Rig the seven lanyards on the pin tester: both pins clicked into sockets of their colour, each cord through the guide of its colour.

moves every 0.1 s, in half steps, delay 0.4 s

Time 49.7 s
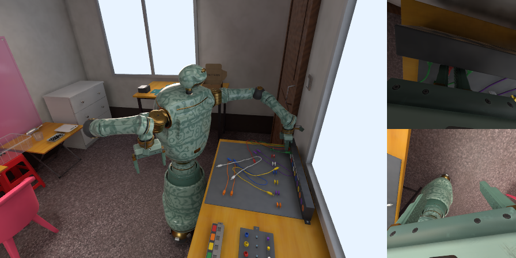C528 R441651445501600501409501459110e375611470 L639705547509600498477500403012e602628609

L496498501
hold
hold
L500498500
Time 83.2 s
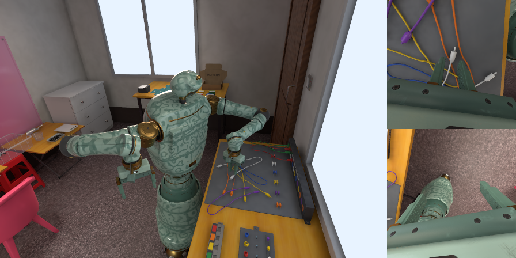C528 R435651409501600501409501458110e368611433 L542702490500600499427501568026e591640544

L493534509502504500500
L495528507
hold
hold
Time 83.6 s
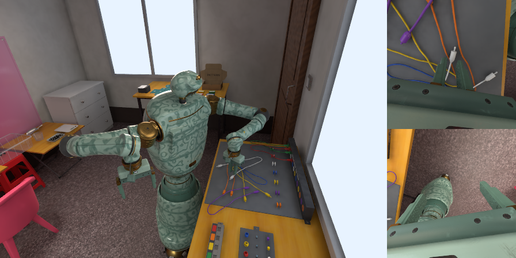C528 R435651409501600501409501458110e368611433 L542703490500600500428501569020e591640544

hold
L500500500
L498506500
L498510500500500502500
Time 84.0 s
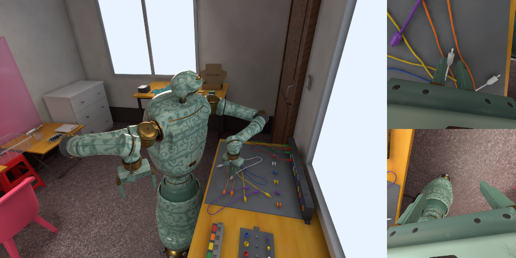C528 R435651409501600501409501458110e368611433 L541708491500600500429500570020e590643544

L498510500
L500510500
L500512500
L500512500
L498510502
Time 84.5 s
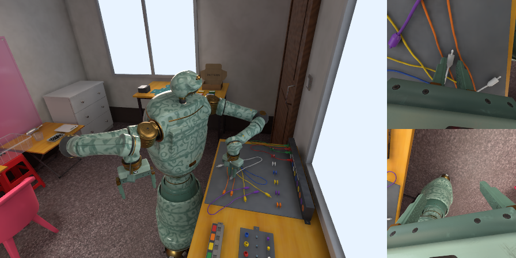C528 R435651409501600501409501458110e368611433 L541709491500600500429499570020e590644544

hold
hold
hold
L502498500498500500480
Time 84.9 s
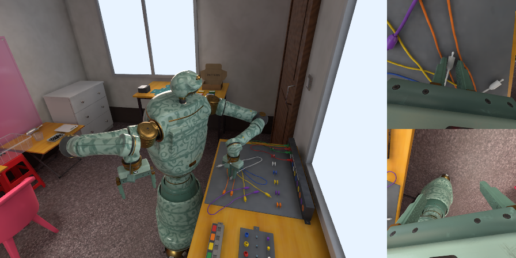C528 R435651409501600501409501458110e368611433 L541712491499600500429499570020e589646545

hold
L500500500
hold
hold
hold
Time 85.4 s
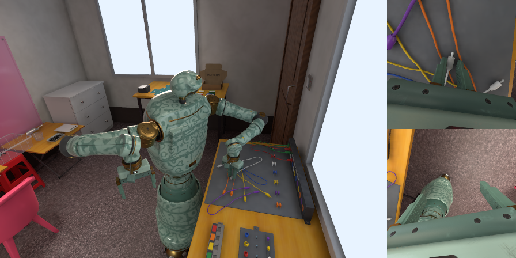C528 R435651409501600501409501458110e368611433 L541712491499600500429500570012e589647545

L506458503500492500500
L512414504500480500500
L517388506500472500500
L525380509500466498500
L538372517497454496500
L553362523493440491500e506398559
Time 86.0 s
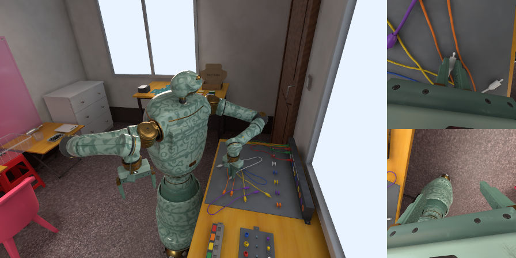C528 R435651409501600501409501458110e368611433 L541709491499600499427500569012e590644545

L566356533485430488500e497400584
Re500500500 L576352538480424485500e486400603
L579350541474422486500
L577350541470422486500
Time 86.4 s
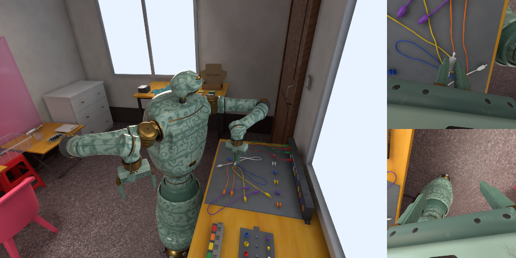C528 R435651409501600501409501458110e368611433 L547684493502600497412503547012e593624551

L568354537468428486500
L558356532464436485500
L551350527454440482500
L543342524444442478500e467470550
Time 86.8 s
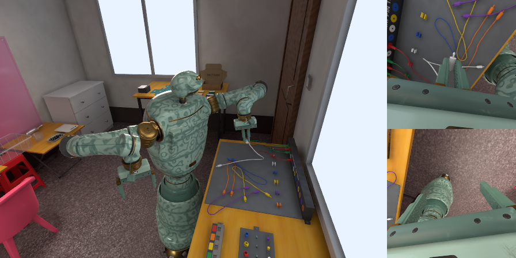C528 R435651409501600501409501458110e368611433 L562653501515598487401514494012e590604572

L537338523437446475500e479486534
L535338523430450477500e489496521
L533348523428458478500e494502515
L531360524430466479500e499506510
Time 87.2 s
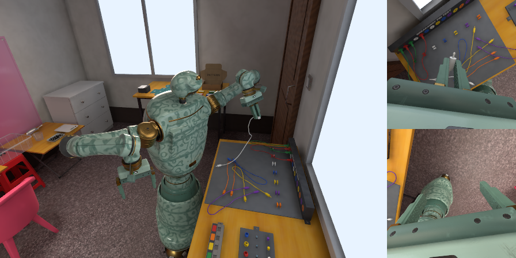C528 R435651409501600501409501458110e368611433 L575621508536589471419515444012e582594588

L529384526440474482500e501510508
L529410528451482487500
L530448532469490492500
L531482538484494498500
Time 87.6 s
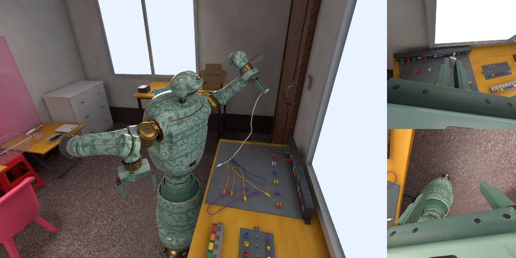C528 R435651409501600501409501458110e368611433 L583587513562561451445490417012e579592594

L534520551501498508500
L536554565512500518500
L538584580521500527500
L540608590526500534500
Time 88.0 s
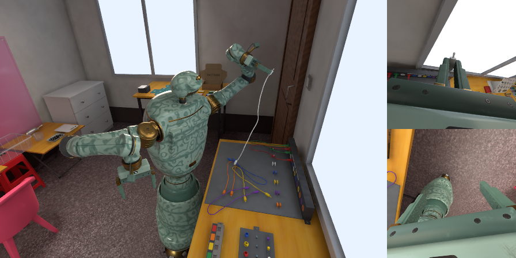C528 R435651409501600501409501458110e368611433 L589568519574536444454465418012e579595597

L540626596529502540500
L540640596531502542500
L539648588533500543500
L536650577533498541500
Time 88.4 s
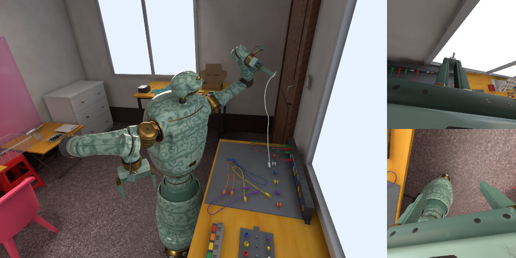C528 R435651409501600501409501458110e368611433 L595576530571544445458465416012e578606607

L532648561530500534500e464550531
L529642542526500530500e471542520
Re498502500 L525636511521498521500e485532510
L523630479518498515500e498514500
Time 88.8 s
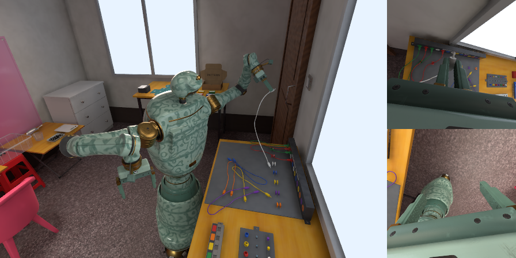C528 R435651409501600501409501458110e368611433 L605608553551576459467473409012e571624619

L519632446517498510500e514496488
L521638420515498508500e536476469
L521636402513498506500
L524636396512498504500
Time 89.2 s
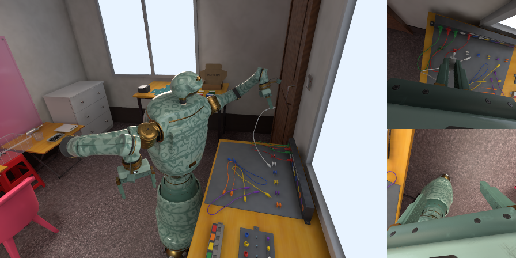C528 R435651409501600501409501458110e368611433 L612640561531592476473485405012e565633624

L527624405510500503500
L529614419507500505500
L533596446503500504500e545486419
L538578469499500504500
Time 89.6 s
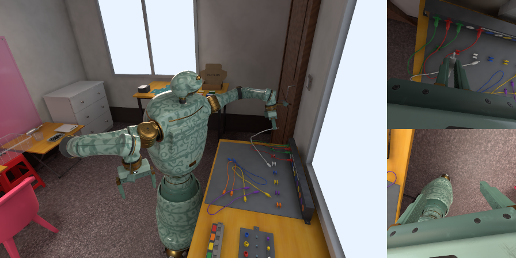C528 R435651409501600501409501458110e368611433 L617670546524596489475495403012e572628618

L539558481499500504500
L534544486499500504500
L522522489
hold
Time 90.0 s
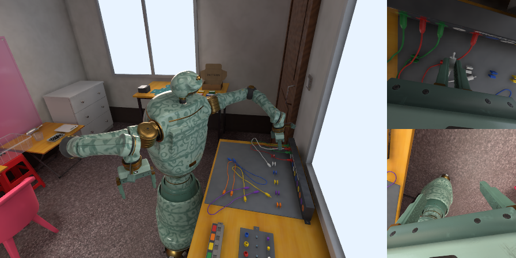C528 R435651409501600501409501458110e368611433 L623695530519598496476501403012e586622598

hold
hold
hold
hold
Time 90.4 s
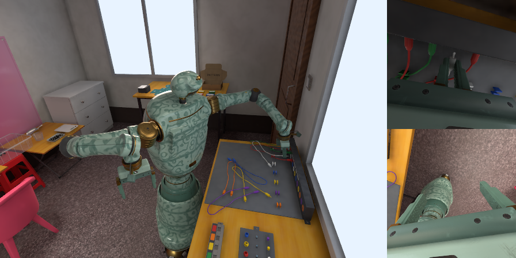C528 R435651409501600501409501458110e368611433 L630705528516599496476500403012e590624590

hold
L500500500
hold
hold
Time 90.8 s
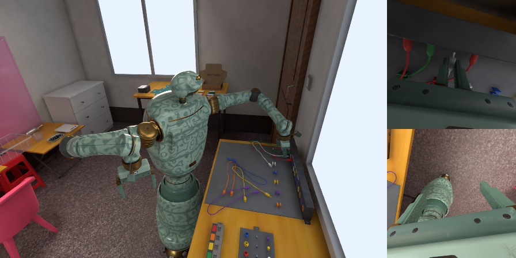C528 R435651409501600501409501458110e368611433 L630705527517599496476500403012e590624590

L504498501500500502500
L510498499501500506500
L514498498
L514498498
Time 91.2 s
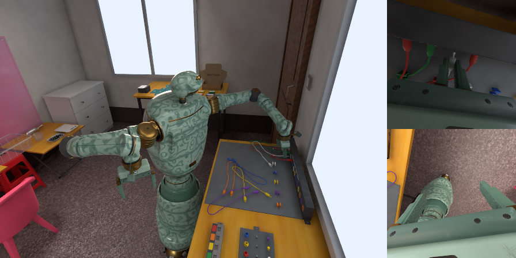C528 R435651409501600501409501458110e368611433 L630705527517599496476500403012e590624590

L514498498
L519500496498500498500
L523500493499500494500
L527500492499500494500
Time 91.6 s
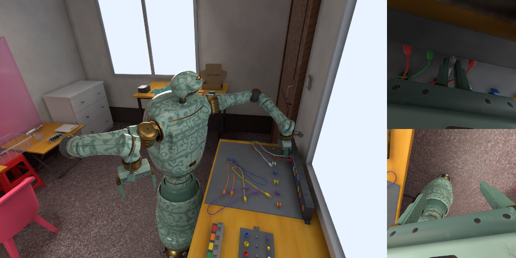C528 R435651409501600501409501458110e368611433 L632705527514599496476500403012e590624588

L525500493499500494500
L523500493
hold
L517500494497500494500
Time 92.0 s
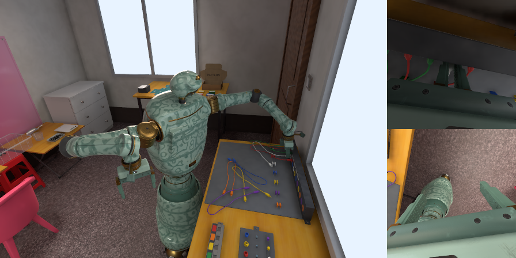C528 R435651409501600501409501458110e368611433 L634705527514599496476500403012e591624586

hold
hold
L511500495499500496500
L500500498500500500500
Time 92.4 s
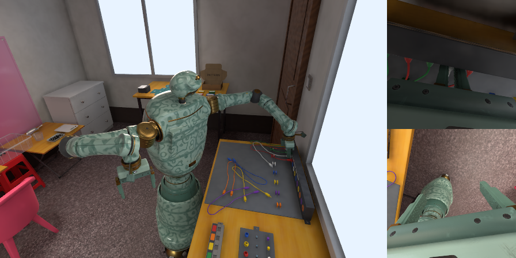C528 R434651409501600501409501458110e368611433 L636705526514599497476500403012e591624585

L496500499
hold
hold
L498500500500500502511
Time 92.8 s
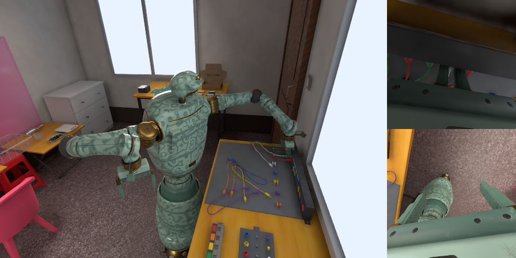C528 R435651409501600501409501458110e368611433 L636705526514599497476501403012e591624585

hold
hold
L498498500
L498496500
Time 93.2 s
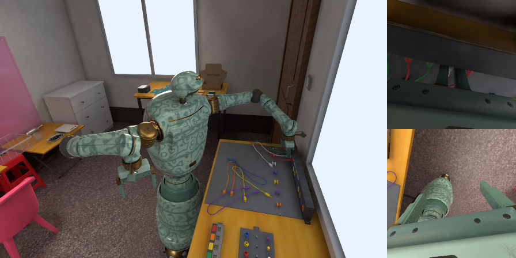C528 R435651409501600501409501458110e368611433 L636705526514599497476501403012e591624586

L500486500
L494474501500504500500
L470458500502514500497
L448452499504528503500
L439470500507550505500
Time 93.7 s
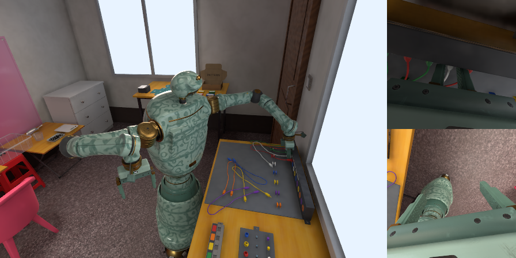C528 R435651409501600501409501458110e368611433 L635705526513599497476500403023e591624585

L441496500509570509500e497498510
L445510501511588512500e500502502
L447514501509594511500e500506502
L443518502507582511500e500508502
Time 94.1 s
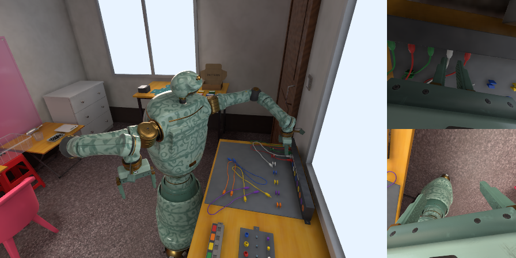C528 R435651409501600501409501458110e368611433 L629697526513599497466501406020e589622590

L437518502505562509500e497506508
L433518501501540506500e497506508
L436518499499524504500
L462512499
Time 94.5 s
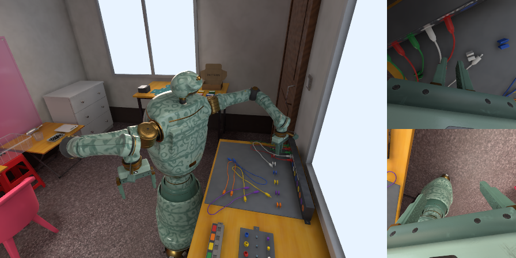C528 R435651409501600501409501458110e368611433 L619698526506600499423504436020e589622592

L488502500
L498498502500500500500
hold
L500500500
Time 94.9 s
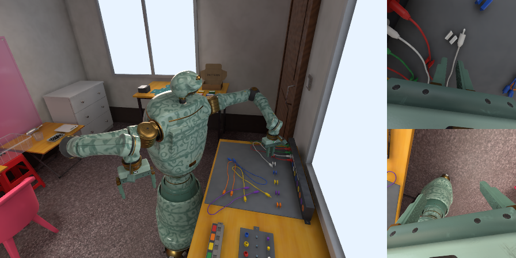C528 R435651409501600501409501458110e368611433 L604702526500600500403500474020e588624594

L500504500
L500522500
L502538500
L500540500
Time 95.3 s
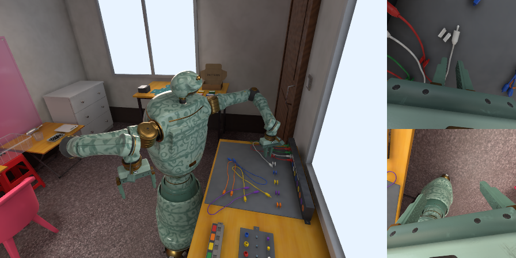C528 R435651409501600501409501458110e368611433 L602703526500600500403500475020e588624594

L500534500500498500500
L500524500
L500516502
hold
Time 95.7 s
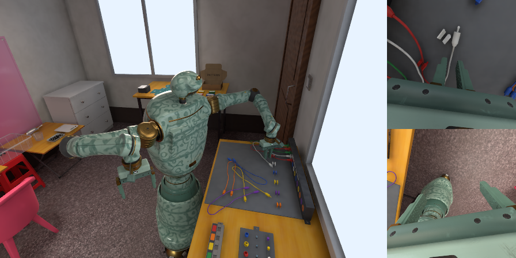C528 R435651409501600501409501458110e368611433 L602707526500600500403500475020e589625592

L500502500
L500500500500500500480
hold
hold
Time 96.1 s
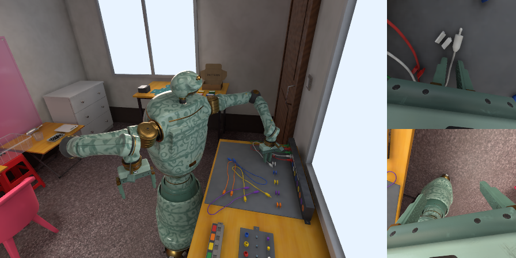C528 R435651409501600501409501458110e368611433 L602713526500600500403500475020e589627591

hold
L494466501500524500500
L486438500500548500500
L478450499500566500500
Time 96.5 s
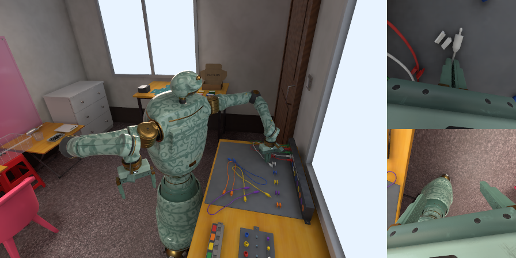C528 R435651409501600501409501458110e368611433 L602713526500600500403500475003e589627591

L474484497500576500500
L476526497500574500500
L480552497498562500517e506510487
L488540500498538500500e504508488
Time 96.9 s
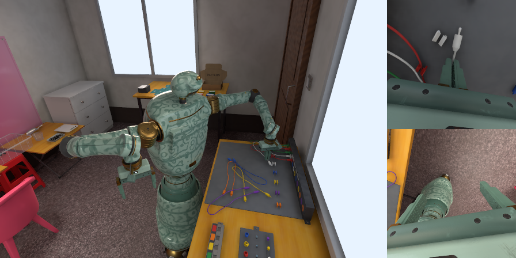C528 R435651409501600501409501458110e368611433 L601707526500600500400500492003e588626593

L496512499500514500500
hold
hold
L500498500
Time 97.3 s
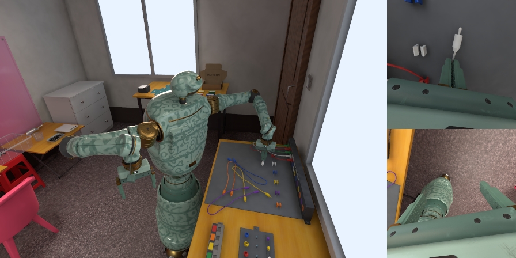C528 R435651409501600501409501458110e368611433 L596710525500600500410500543011e589627592

L500492502
L500478502
L500466500
L498458500
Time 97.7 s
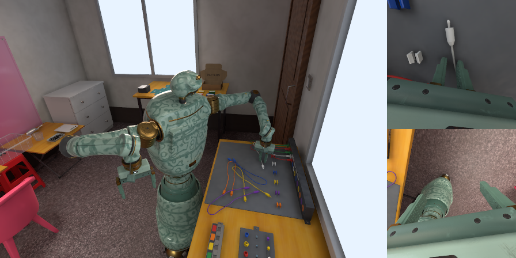C528 R435651409501600501409501458110e368611433 L596712525500600500413500549020e589627592

L498458500
L500472500
hold
hold
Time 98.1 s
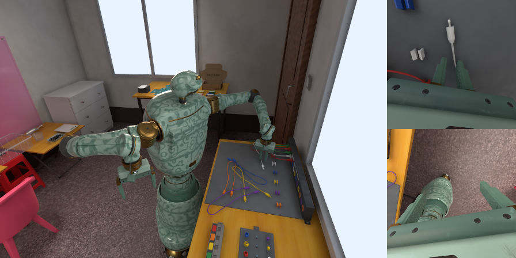C528 R435651409501600501409501458110e368611433 L596708525500600500412500548020e588626593

hold
L488502454500460500506
L477504416500428500500
L483504433500446500500
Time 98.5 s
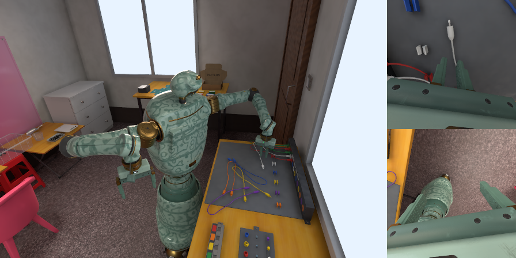C528 R435651409501600501409501458110e368611433 L596702525500600500412500548020e588625594

hold
hold
L499498504500500500500
hold
